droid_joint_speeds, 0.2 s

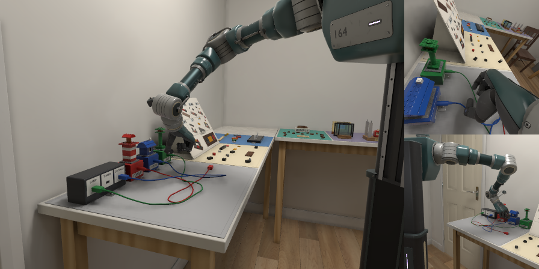R joints 73 68 -115 95 -119 89 14, 370 -484 68, 19 -30 -94, -85 -53 -1, 12, tips 17 28 106, 17 66 108, 7 44 74, -10 40 66, -22 39 59. Torso joints 828. Base. Camera 524 428 281, -27 -95 -15, -96 27 1

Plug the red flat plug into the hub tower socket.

[-0.19, -0.02, 0.21, -0.19, 0.72, 0.19, 0.82, 0.87, 0.000, 0.000, 0.000, 0.000, 0.000, 0.000, 0.000, 0.000, 0.000, 0.000, 0.000, 0.000, 0.000, 0.000, 0.000, 0.000, 0.000, 0.000, 0.00]
